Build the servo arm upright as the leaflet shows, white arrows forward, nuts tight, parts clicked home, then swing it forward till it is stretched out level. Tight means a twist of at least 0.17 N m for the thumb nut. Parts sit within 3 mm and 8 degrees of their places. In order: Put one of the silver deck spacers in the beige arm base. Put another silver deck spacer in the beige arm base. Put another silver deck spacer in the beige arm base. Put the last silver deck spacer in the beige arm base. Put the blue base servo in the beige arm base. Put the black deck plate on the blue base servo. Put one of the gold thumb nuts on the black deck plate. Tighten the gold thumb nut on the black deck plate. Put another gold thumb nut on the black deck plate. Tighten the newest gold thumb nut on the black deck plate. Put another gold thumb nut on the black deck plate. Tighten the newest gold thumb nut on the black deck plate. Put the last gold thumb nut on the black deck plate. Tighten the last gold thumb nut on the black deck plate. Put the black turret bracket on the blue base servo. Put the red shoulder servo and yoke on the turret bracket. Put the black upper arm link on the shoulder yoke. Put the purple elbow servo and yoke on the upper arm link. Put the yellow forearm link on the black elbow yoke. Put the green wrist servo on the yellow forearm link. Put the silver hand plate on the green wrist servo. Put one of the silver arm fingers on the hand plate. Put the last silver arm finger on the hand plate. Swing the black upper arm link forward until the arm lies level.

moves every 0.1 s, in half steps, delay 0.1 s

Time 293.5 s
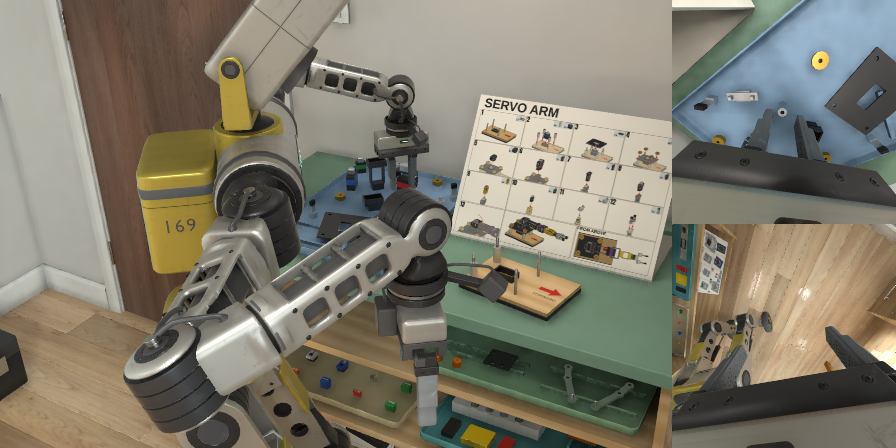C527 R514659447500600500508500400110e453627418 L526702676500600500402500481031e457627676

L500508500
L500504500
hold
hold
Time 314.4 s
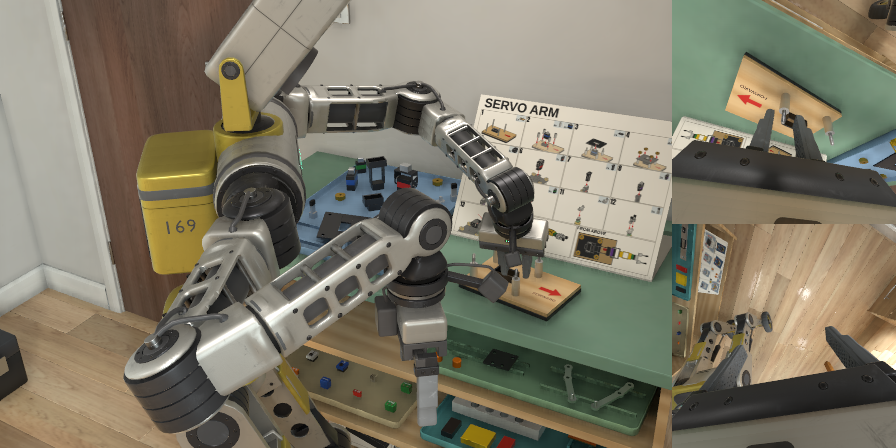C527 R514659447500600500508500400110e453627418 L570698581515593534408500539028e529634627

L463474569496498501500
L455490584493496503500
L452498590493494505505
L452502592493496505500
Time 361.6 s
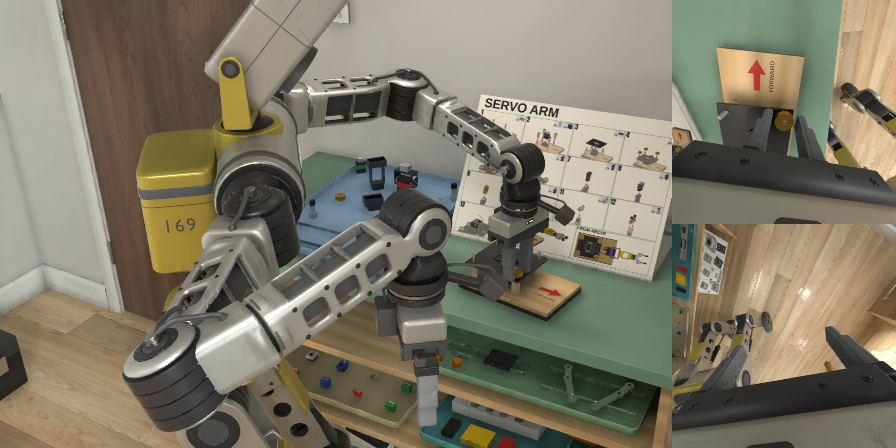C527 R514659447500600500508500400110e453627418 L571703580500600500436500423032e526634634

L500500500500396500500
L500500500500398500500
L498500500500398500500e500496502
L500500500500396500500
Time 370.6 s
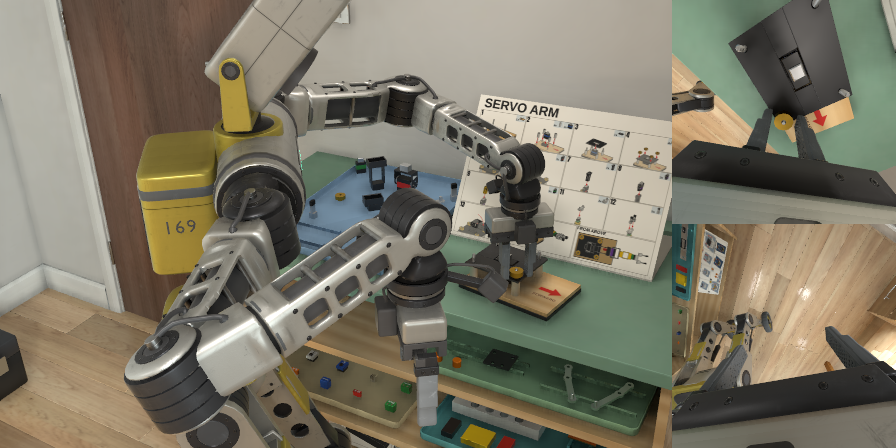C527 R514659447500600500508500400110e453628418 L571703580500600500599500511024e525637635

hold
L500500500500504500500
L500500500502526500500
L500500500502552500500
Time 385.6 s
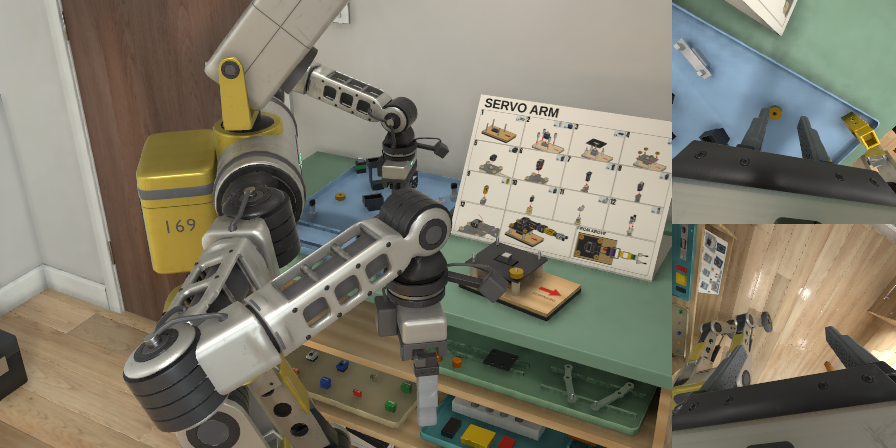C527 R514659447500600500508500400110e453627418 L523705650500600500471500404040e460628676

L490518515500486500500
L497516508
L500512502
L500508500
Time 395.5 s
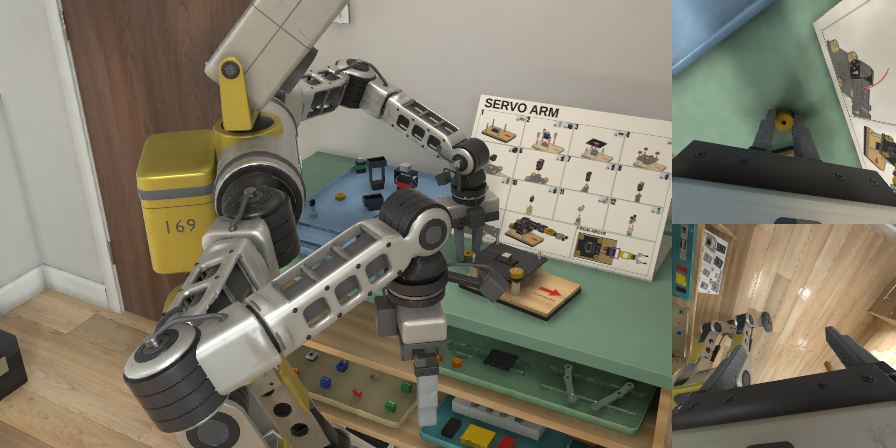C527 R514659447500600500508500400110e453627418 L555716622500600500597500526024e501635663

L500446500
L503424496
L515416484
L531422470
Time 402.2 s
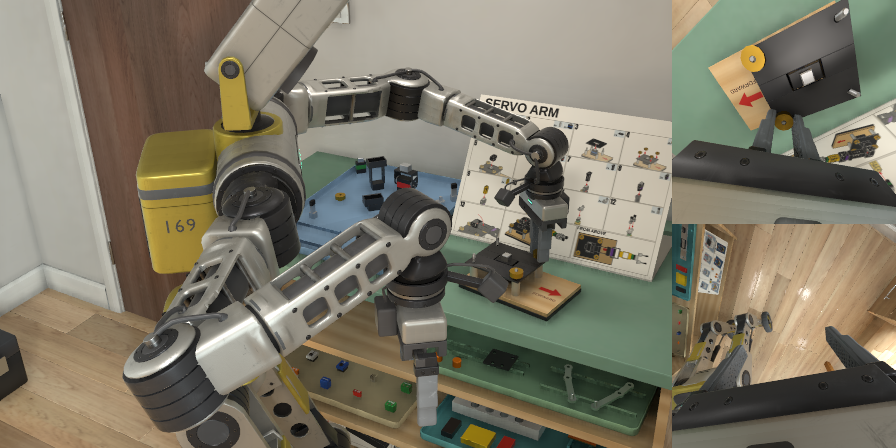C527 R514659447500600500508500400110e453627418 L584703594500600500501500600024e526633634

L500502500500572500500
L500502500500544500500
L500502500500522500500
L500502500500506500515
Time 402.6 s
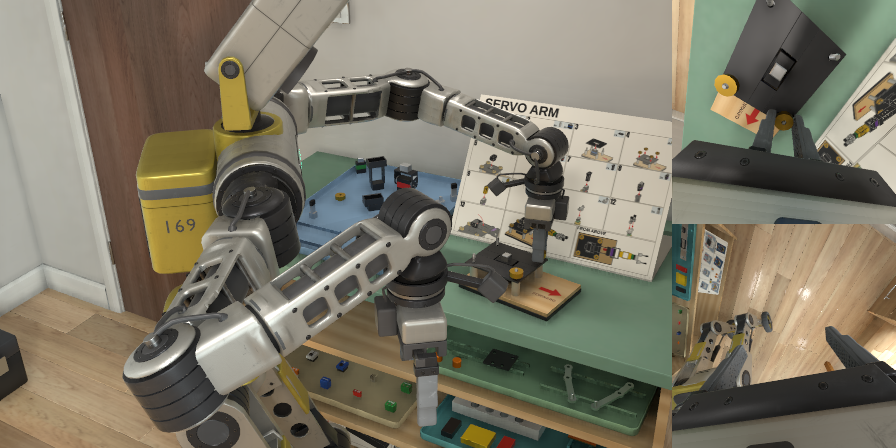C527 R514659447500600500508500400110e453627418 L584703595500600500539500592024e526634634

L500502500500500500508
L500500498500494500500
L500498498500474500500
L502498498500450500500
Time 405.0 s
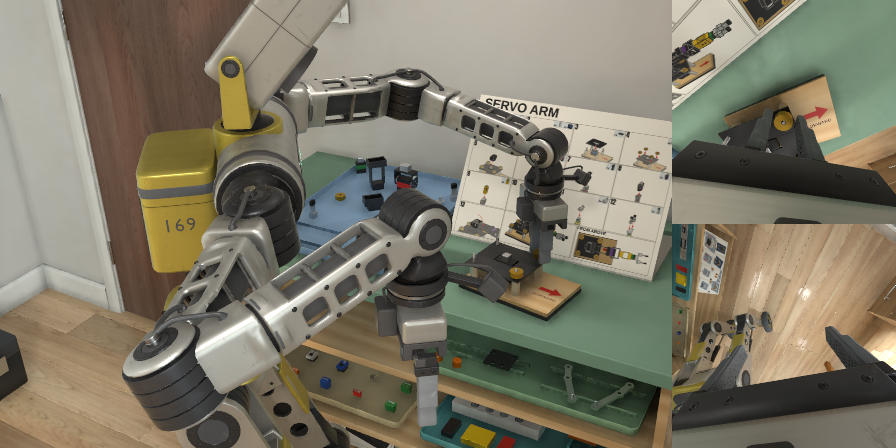C527 R514659447500600500508500400110e453627418 L584703594500600500537500407032e526633634

L500500500500396500500
L500500500500398500500
L498500500500398500500
L498500500500396500500e505494497
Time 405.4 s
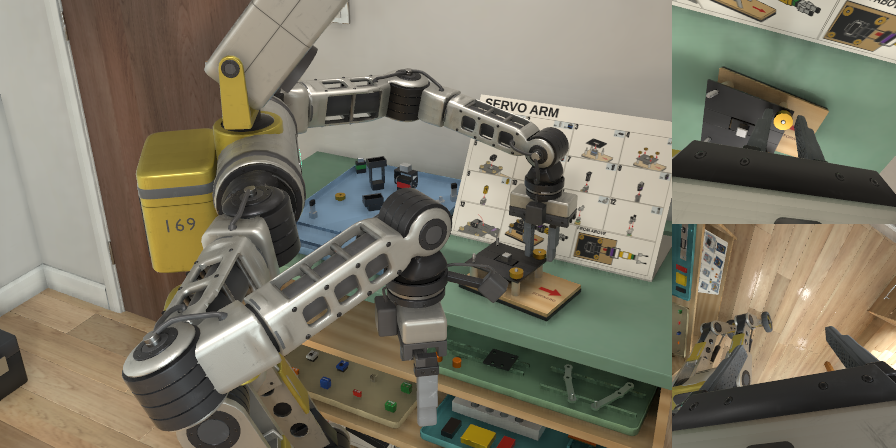C527 R514659447500600500508500400110e453627418 L584703594500600500592500461032e526634634

L500500500500396500500
L500500500500402500500
L500500500500428500500
L500500500500456500500
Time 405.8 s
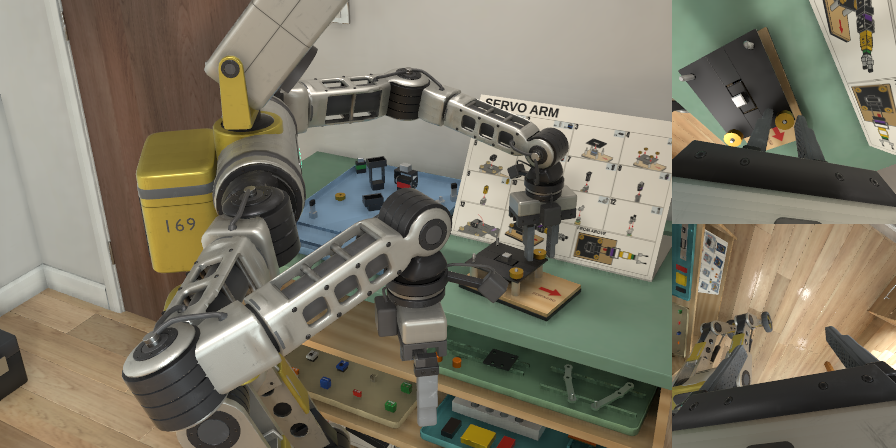C527 R514659447500600500508500400110e453627418 L584703594500600500596500529032e526633634

L500500500500480500500
hold
hold
L500500500500500500483
hold
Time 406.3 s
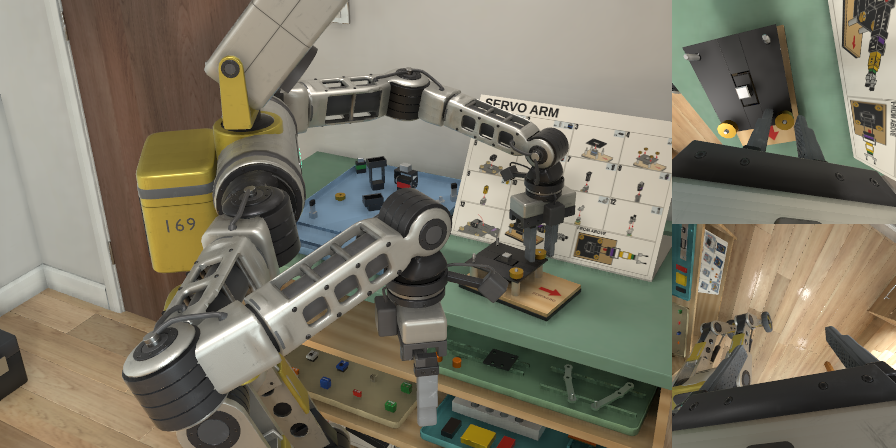C527 R514659447500600500508500400110e453627418 L584703594500600500593500538032e526633634

hold
hold
L500500500500504500500
L500500500500526500500
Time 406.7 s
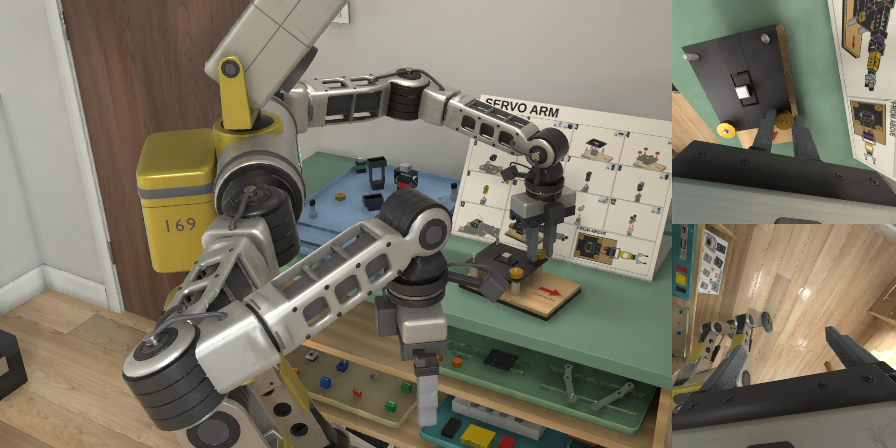C527 R514659447500600500508500400110e453627418 L584703594500600500593500538024e526633634

L500500500500552500500
L500500500500576500500
L500500500500594500500
L500500500500602500500
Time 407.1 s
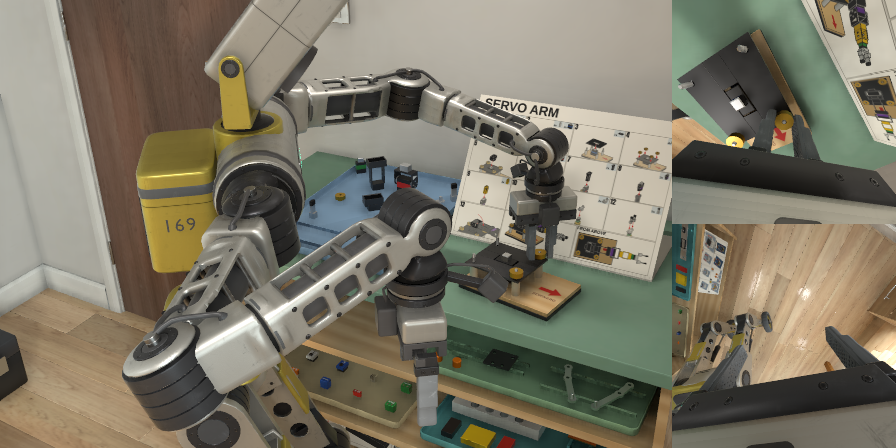C527 R514659447500600500508500400110e453627418 L584703594500600500600500493024e526633634

L500500500500602500500
L500500500500602500500
L502500500500604500500
L502500500500604500500
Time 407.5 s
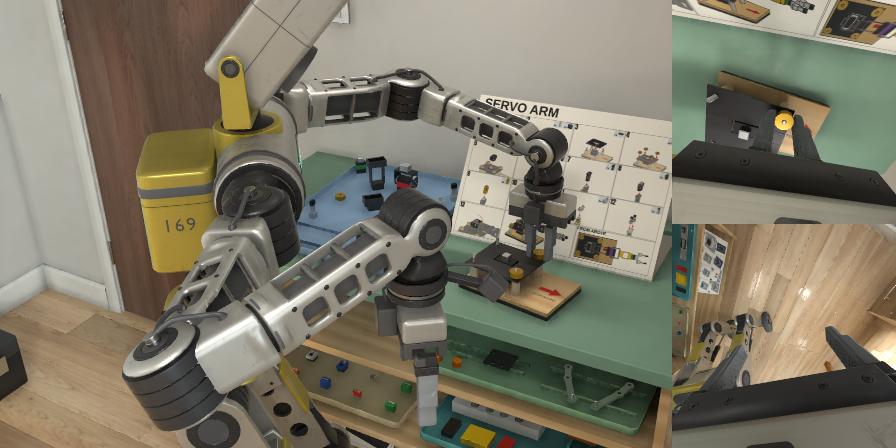C527 R514659447500600500508500400110e453627418 L584703594500600500565500424024e526634634

L502500498500602500500
L502500498500602500500
L502500498500604500500
L502500498500604500500
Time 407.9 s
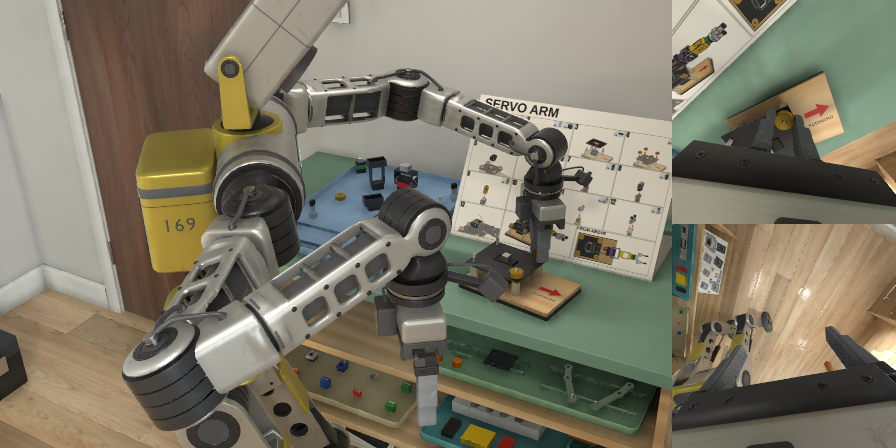C527 R514658447500600500508500400110e453627418 L584703594500600500492500400024e526634634

L502500498500602500500
L502500498500602500500
L502500498500604500500
L501500496498604500500
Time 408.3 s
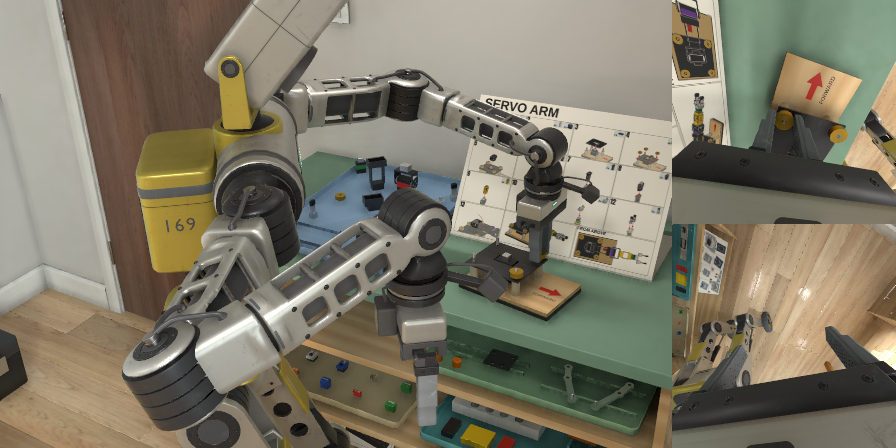C527 R514659447500600500508500400110e453627418 L584703595500600500424500435024e526634634

L501500496498604500500
L501500496500604500500
L501500496500602500500
L501500496498602500500
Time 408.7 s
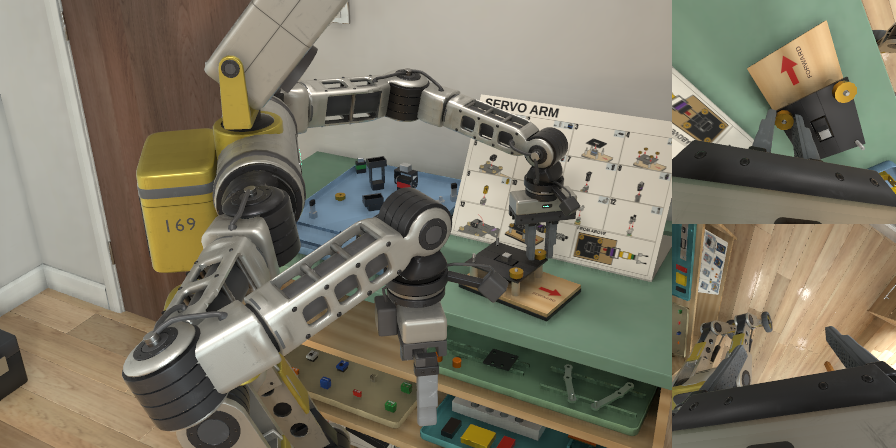C527 R514659447500600500508500400110e453627418 L584703595500600500400500509024e526634634

L501500496498604500500
L501500496500604500500
L499500496500604500500
L498500498500604500500
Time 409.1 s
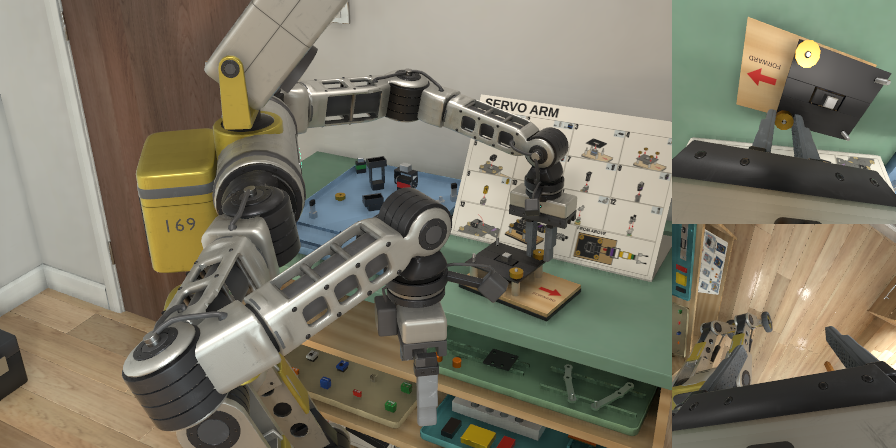C527 R514659447500600500508500400110e453627418 L584703595500600500429500571024e526634634

L498500498500604502500
L498500498500604502500e503492496
L498500498500598500500
L498500498500572500500
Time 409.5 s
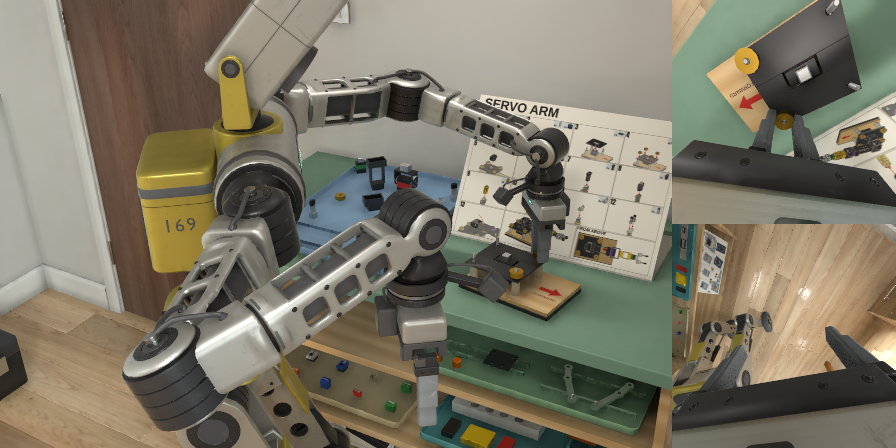C527 R514659447500600500508500400110e453627418 L584703594500600500501500600024e526633634

L498500498500544500500
L498500498500520500500
L498500498500506500514
L498500498500500500508
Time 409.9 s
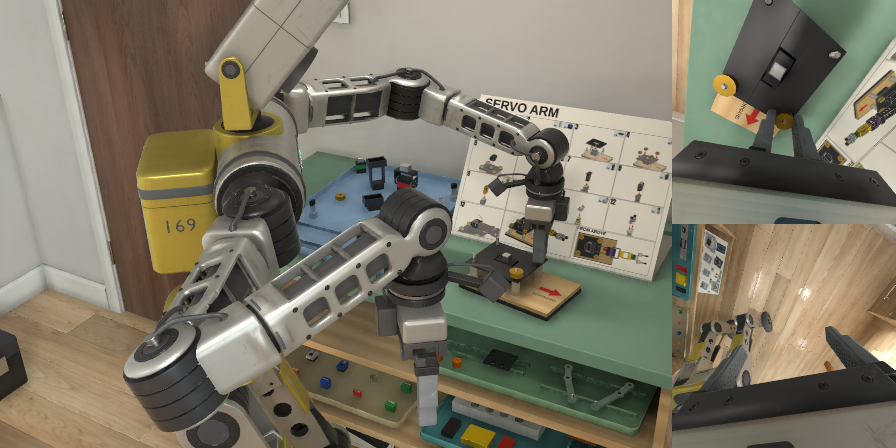C527 R514659447500600500508500400110e453627418 L584703594500600500538500592026e526633634

L500500500500494500500
L502500502500474500500
L500500502500450500500
L500500500500424500500
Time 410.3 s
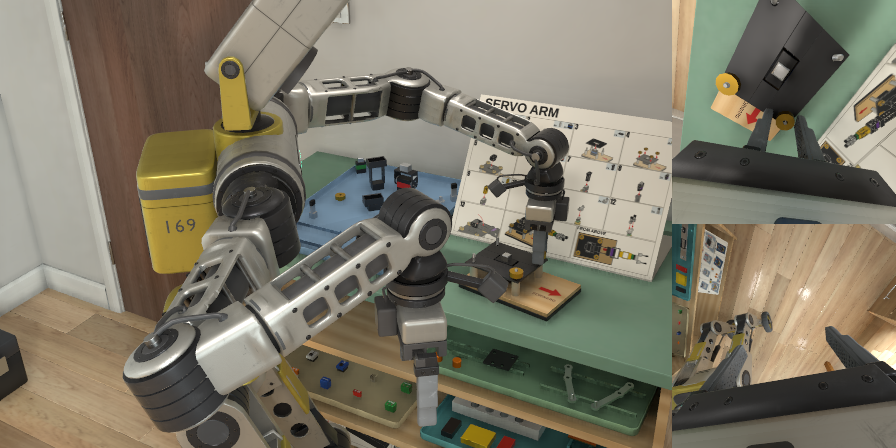C527 R514659447500600500508500400110e453627418 L584703594500600500525500597032e526633634

L500500500500406500500
L500500500500398500500
L500500500500396500500
L500500500500396500500
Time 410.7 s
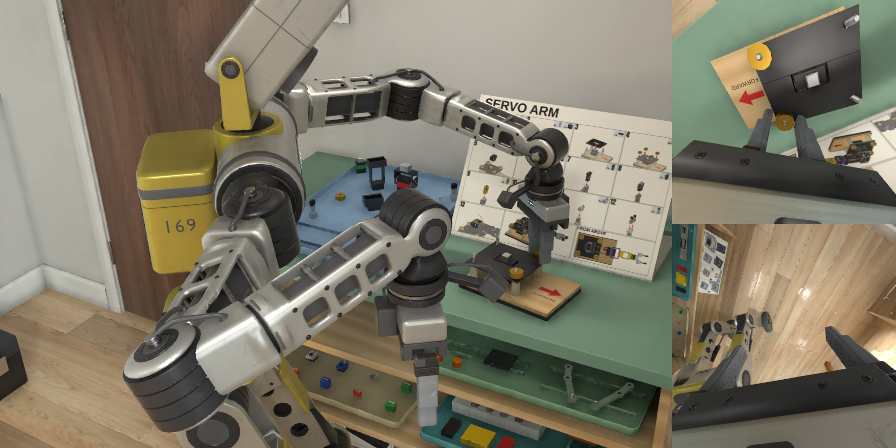C527 R514659447500600500508500400110e453627418 L584703594500600500456500590032e526634634

L502500500500398500500
L500500500500398500500
L500500500500396500500
L500500500500396500500
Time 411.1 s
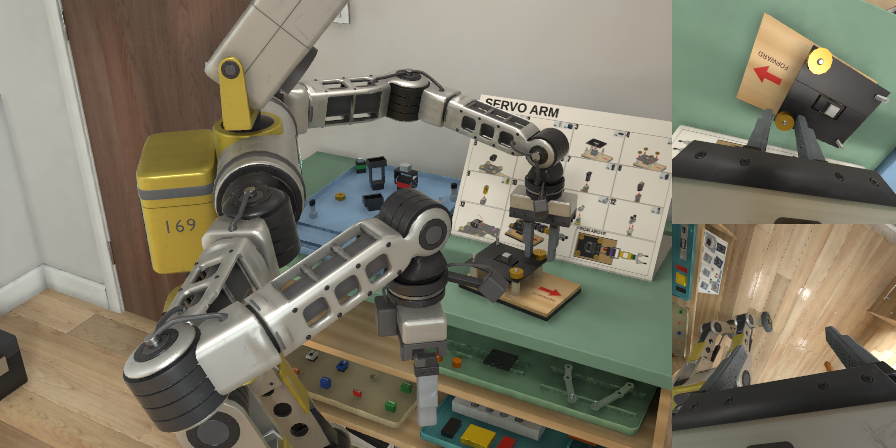C527 R514659447500600500508500400110e453627418 L584703594500600500405500531032e526634634

L500500500500398500500e497494504
L500500500500398500500
L502498500500396500500
L500500500500396500500
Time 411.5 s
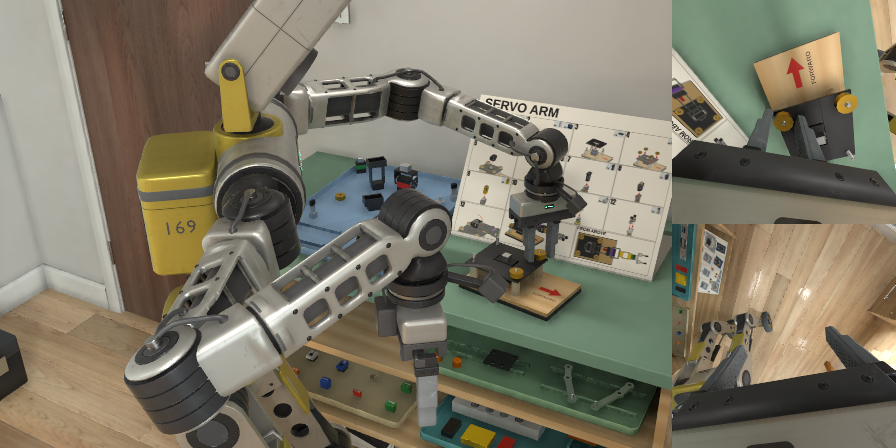C527 R514659447500600500508500400110e453628418 L584703594500600500411500454032e526633634

L498502500500398500500
L500500500500398500500
L500500500500396500500
L500500500500396500500
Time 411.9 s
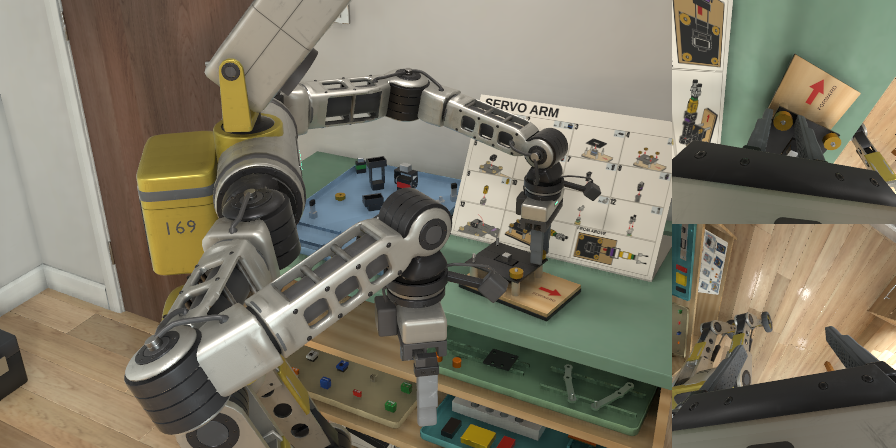C527 R514659447500600500508500400110e453628418 L584703594500600500470500405032e526634634

L500500500500398500500
L500500500500398500500
L500500500502396500500
L500500500502396500500e503494494
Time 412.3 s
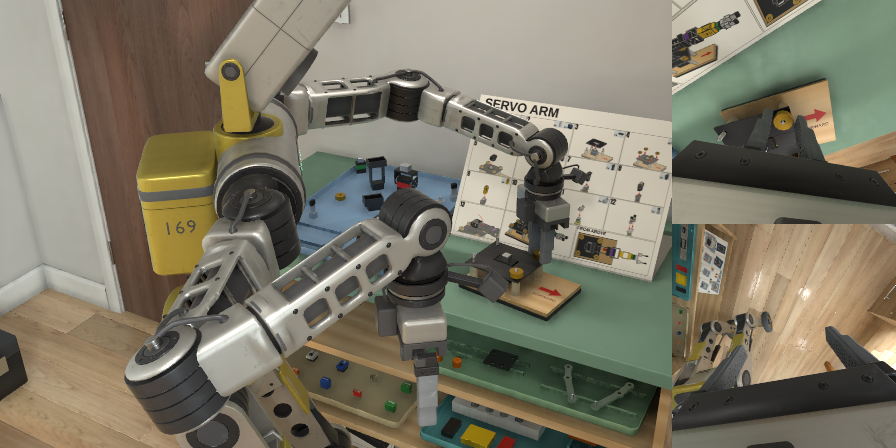C527 R514659447500600500508500400110e453628418 L584703594500600500547500412032e526634634

L500500500500398500500
L500500502500398500500
L500500502500396500500
L500500500500396500500
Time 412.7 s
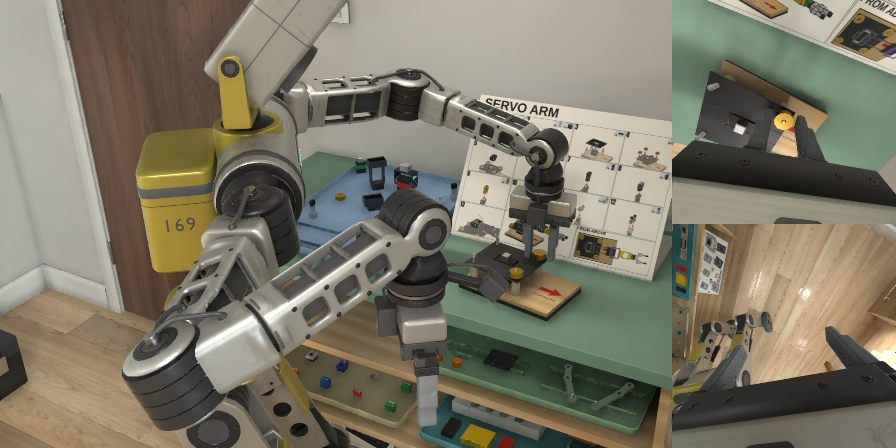C527 R514659447500600500508500400110e453627418 L584703594500600501596500471032e526634634

L500500500500402500500
L500500498500428500500
L498500498500456500500
L500500500500480500500
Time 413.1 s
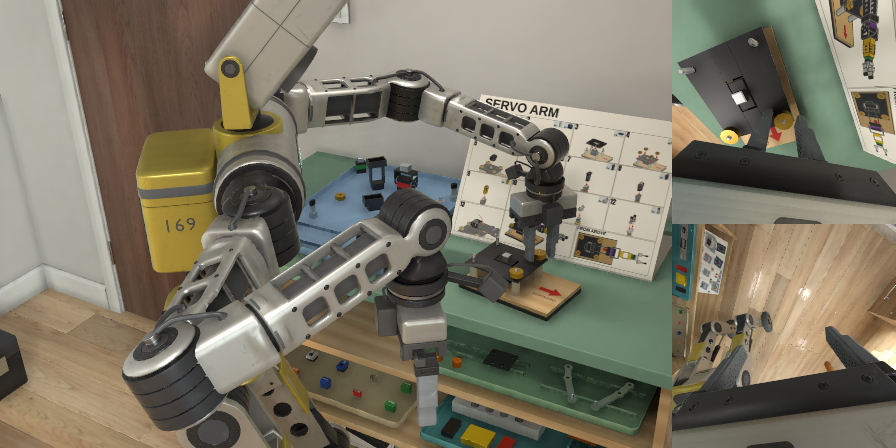C527 R514659447500600500508500400110e453627418 L584703594500600500595500530032e526634634

L500500502
hold
hold
L500500500500500500483
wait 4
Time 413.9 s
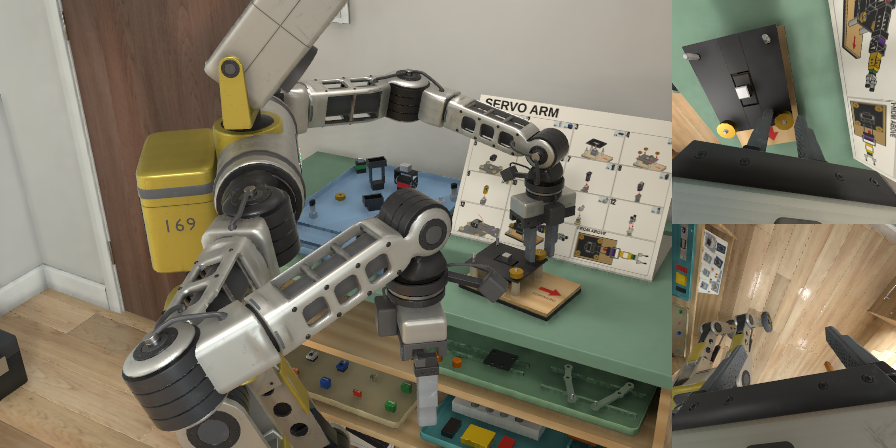C527 R514659447500600500508500400110e453627418 L584703594500600500592500538032e526634634

hold
hold
hold
L500500500500504500500
L500500500500526500500
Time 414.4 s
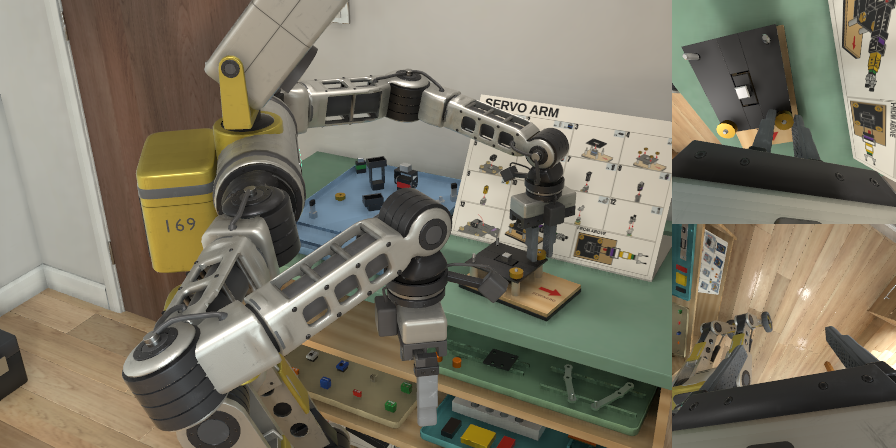C527 R514659447500600500508500400110e453627418 L584703594500600500593500538024e526634634

L500500500500552500500
L500500500500576500500
L500500500500594500500
L500500500500600500500
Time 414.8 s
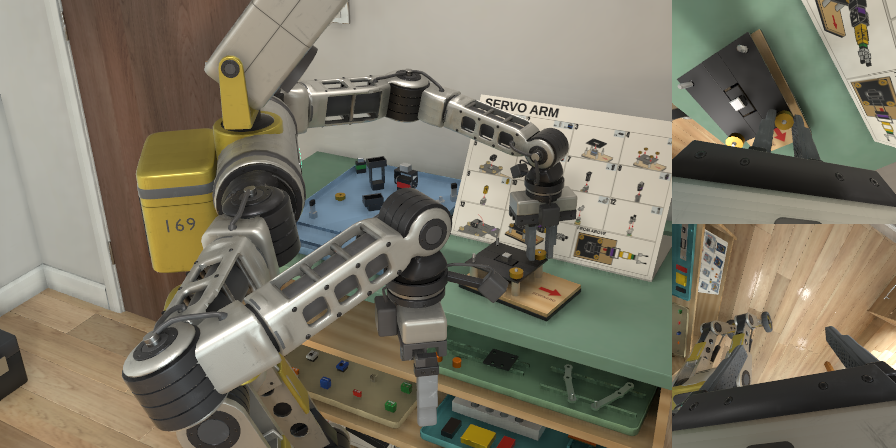C527 R514659447500600500508500400110e453627418 L584703594500600501600500493024e526634634

L500500500500602500500
L500500500500604500500
L500500500500604500500
L500500498500602500500
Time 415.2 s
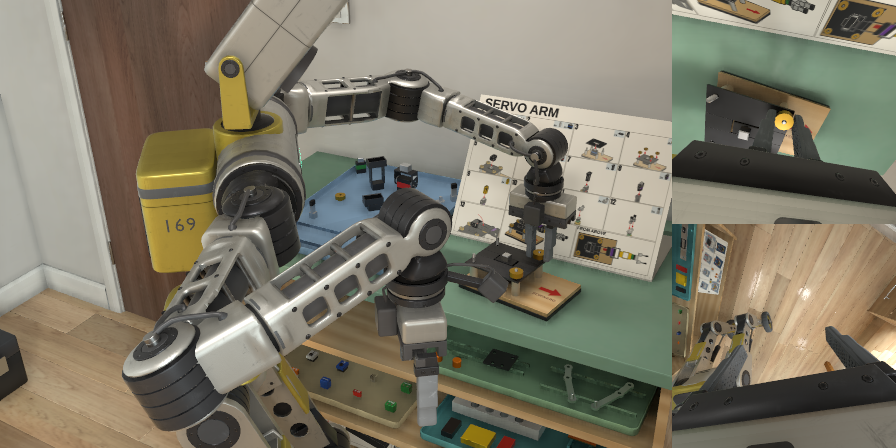C527 R514659447500600500508500400110e453627418 L584703594500600500565500424024e526634634

L502500498500602500500
L502500498500604500500e500492500
L502500498500604500500
L502500498500604500500
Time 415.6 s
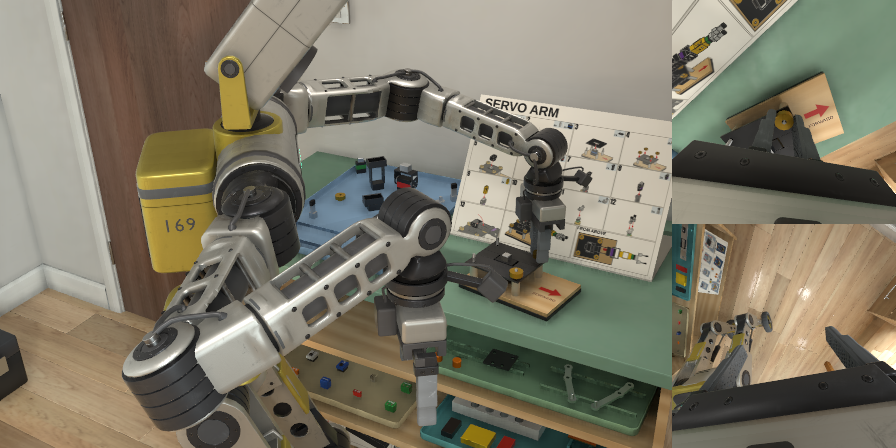C527 R514659447500600500508500400110e453627418 L584703594500600500492500400024e526633634

L502500498500604500500
L500500498500602500500
L500500498500602500500
L500500498500604500500
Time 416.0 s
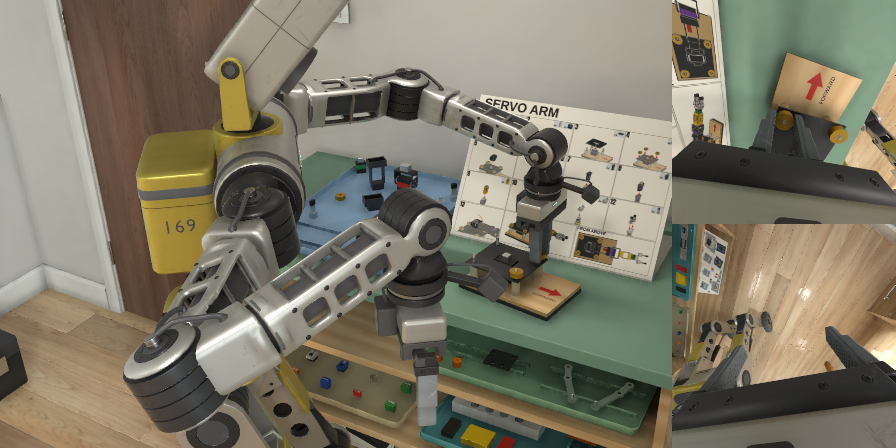C527 R514659447500600500508500400110e453627418 L584703595500600500424500435024e526633634

L500500498500604500500
L501500496500604500500
L501500496500604500500
L501500496498602500500
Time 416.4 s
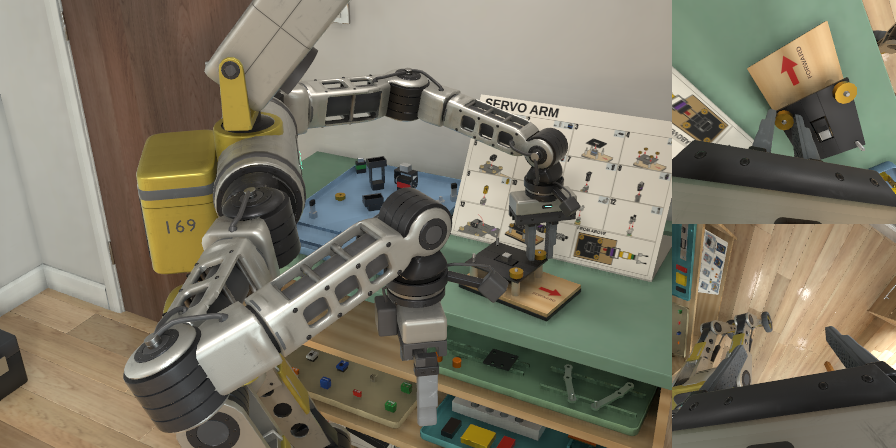C527 R514659447500600500508500400110e453627418 L584703595500600500400500509024e526634634

L500500498498602500500
L500500498500604500500
L500500498500604500500
L500500498500604500500
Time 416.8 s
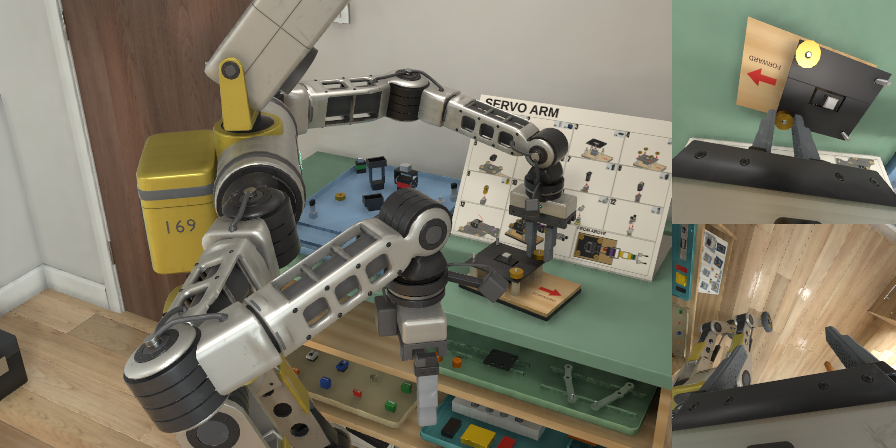C527 R514659447500600500508500400110e453627418 L584703595500600500436500577024e526634634

L498500498500604500500
L498500498500602500500
L498500498500598500500
L498500498500574500500
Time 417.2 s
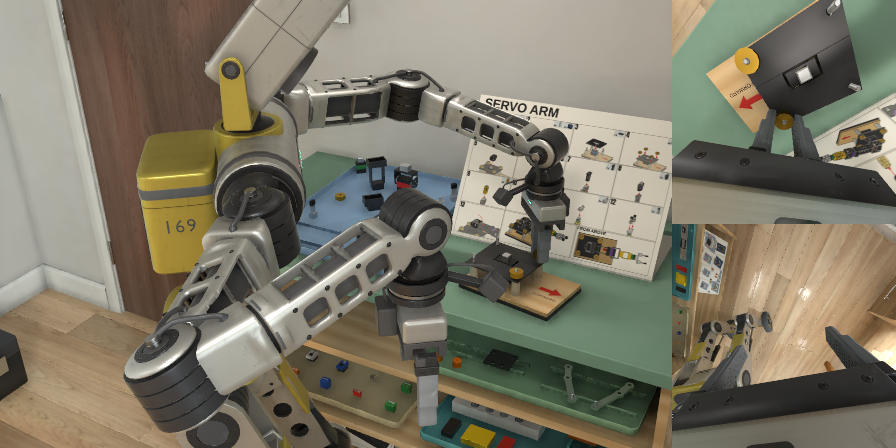C527 R514659447500600500508500400110e453627418 L584703594500600500500500600024e526634634

L498500498500544500500
L500500498500520500500
L500500498500506500514
L498500498500500500508
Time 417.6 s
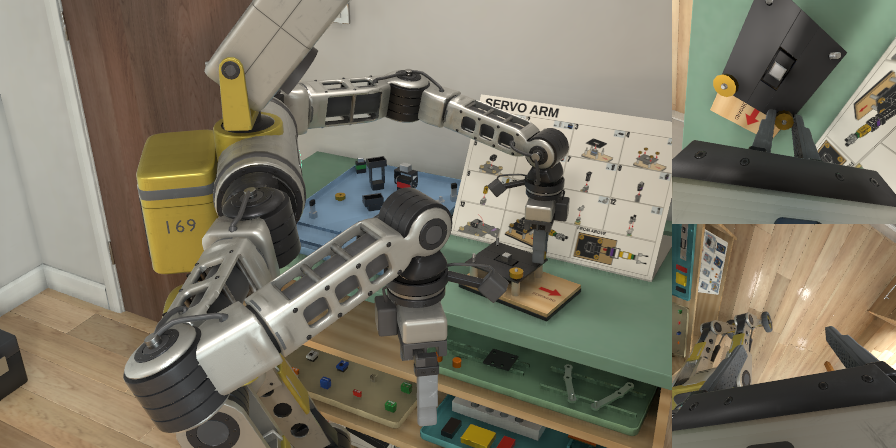C527 R514659447500600500508500400110e453627418 L584703594500600500538500592024e526634634

hold
hold
L502500502500496500500
L502500502500474500500
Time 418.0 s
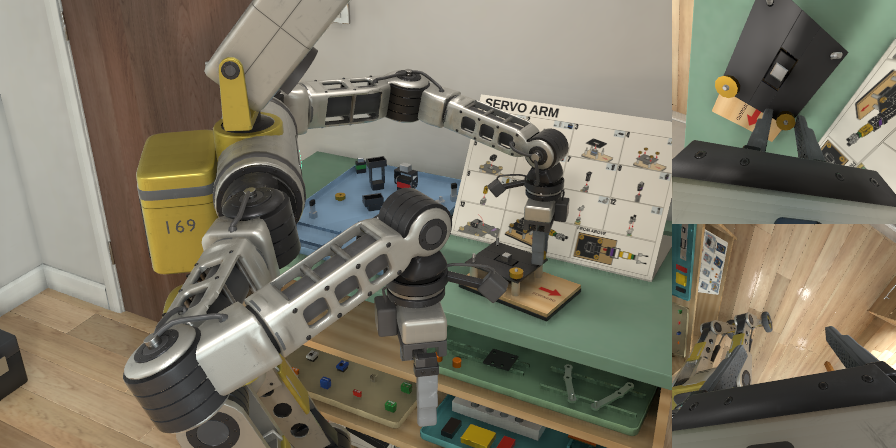C527 R514659447500600500508500400110e453627418 L584703594500600500538500593032e526634634

L500500500500448500500e502492498
L498500500500424500500
L500500500500406500500
L500500500500398500500
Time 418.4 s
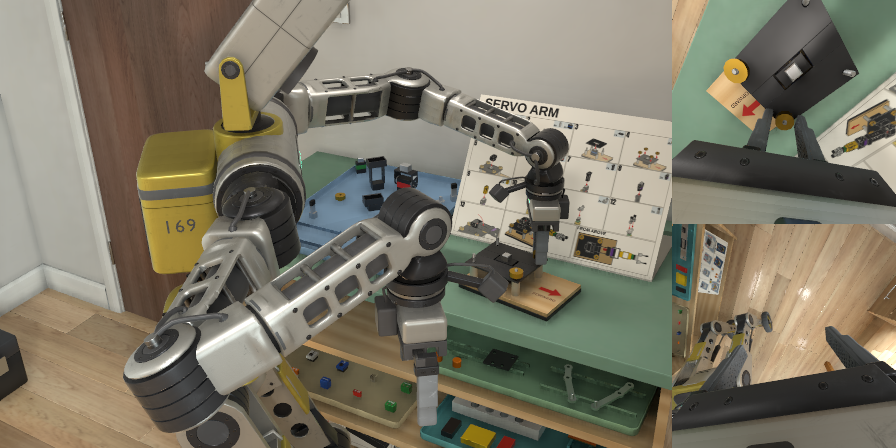C527 R514659447500600500508500400110e453627418 L584703594500600500493500600032e526633634

L500500500500398500500
L500500500500398500500
L500500500500396500500
L502500500500396500500
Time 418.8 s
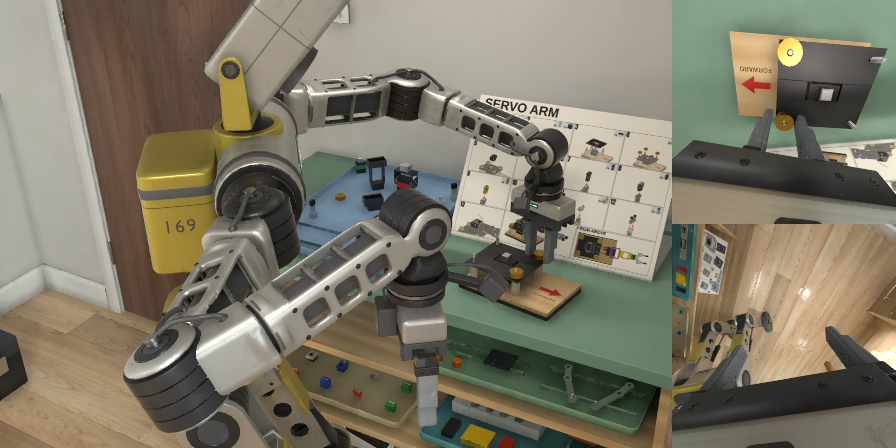C527 R514659447500600500508500400110e453627418 L584703594500600500424500565032e526634634

L500500500500398500500
L500500500500398500500
L500500500500396500500
L500500500500396500500
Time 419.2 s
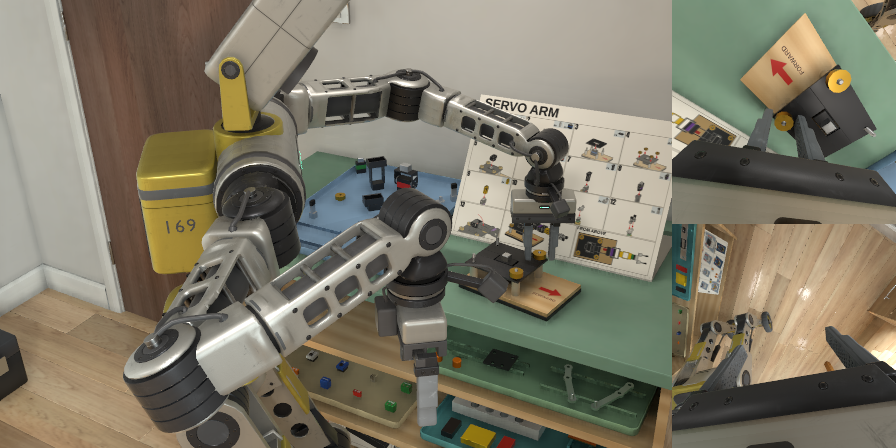C527 R514659447500600500508500400110e453627418 L584703594500600500400500492032e526634634

L500500500500398500500
L500500500500398498500e500496502
L500500500500396498500
L500500500500396500500
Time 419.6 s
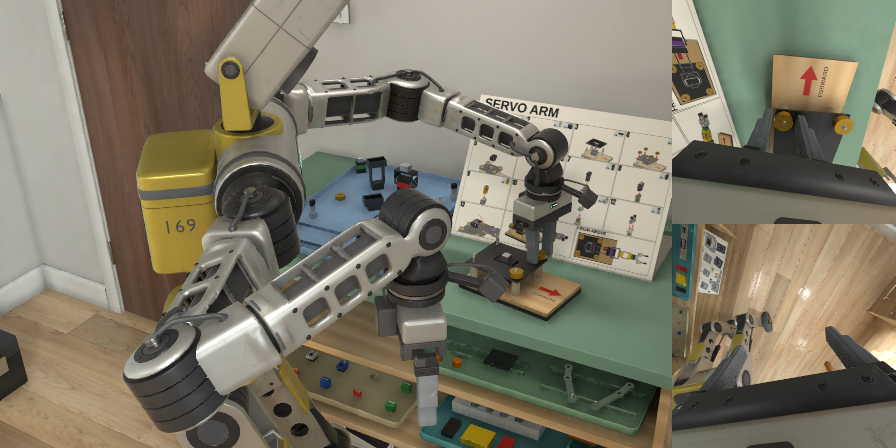C527 R514659447500600500508500400110e453627418 L584703594501600500436500424032e526634634

L500500500500396500500
L500500500500398500500
L500500500500398500500
L500500500500396500500e500494500
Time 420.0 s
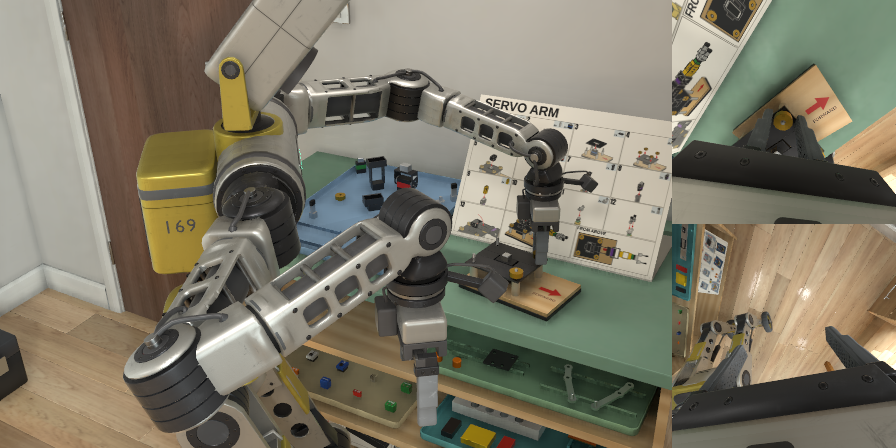C527 R514659447500600500508500400110e453627418 L584703594501600500509500400032e526634634

L500500500500396500500
L500498500500398500500
L500500500500398500500
L500502500500396500500
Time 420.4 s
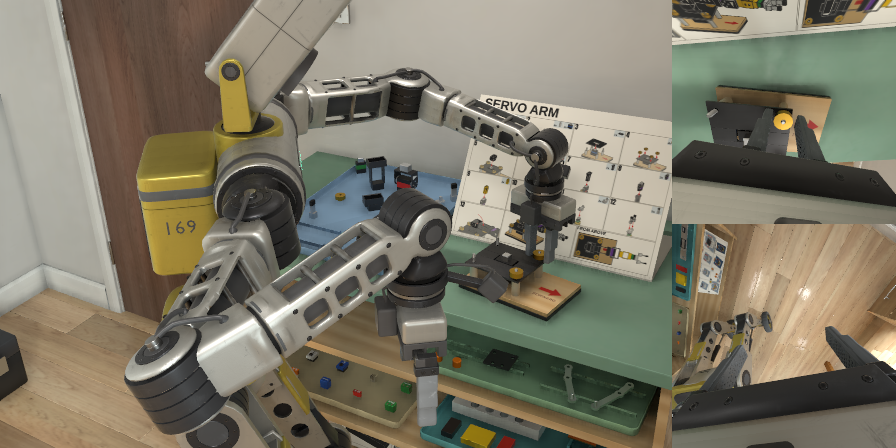C527 R514659447500600500508500400110e453628418 L584703594500600501577500437032e526633634

L500502500500396500500
L500500500500398500500
L500498500500402500500
L500500500500428500500
